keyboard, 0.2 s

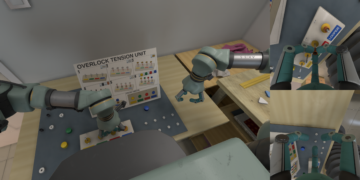R 253 522 359, 0 100 0, -11 0 -99, 36, tips 0 -26 132, 23 13 133, -23 13 133. L -107 574 220, 0 100 0, 98 0 -20, 8, tips 0 12 131, 10 -5 132, -11 -6 131. Base. Head -18 51. Camera 658, 0 78 62, 100 0 0

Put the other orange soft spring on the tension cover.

L> f15 x8
